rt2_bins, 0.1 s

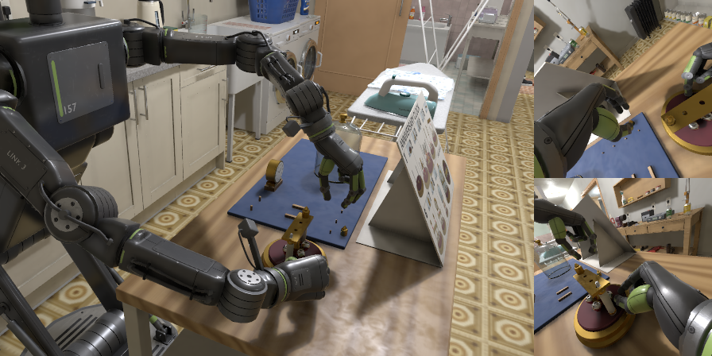R 635 -12 44, -25 80 -54, 89 42 21, 0, tips 18 38 124, 16 57 126, 6 44 75, -10 40 66, -21 39 59. L 646 134 123, 0 0 -100, -100 5 0, 26, tips 15 -26 124, 24 -67 126, 6 -67 125, -10 -40 66, -22 -39 60. Base. Camera 814 -677 596, -34 81 -47, 91 41 6

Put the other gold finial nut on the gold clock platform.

0 128 128 128 128 128 128 242 128 128 128 128 128 128 128 128 128 128 128 128 128 128 128 129 130 126 128 128 142 186 128 128 128 128 128 128 128 128 128 128 128 128 128 128 128 128 128 128
